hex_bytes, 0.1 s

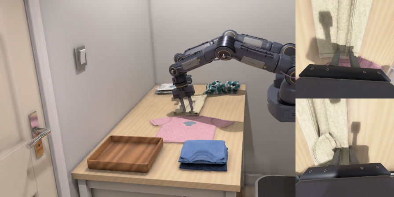R 174 599 2026, 6 100 -1, -96 6 27, 29. L 171 603 1780, 20 98 -6, 94 -21 -27, 30. Base. Camera 634, -2 28 96, 100 8 0

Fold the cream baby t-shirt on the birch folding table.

7FE8167F57CA7F67FEBD38047F47E784C80C802B95800800800
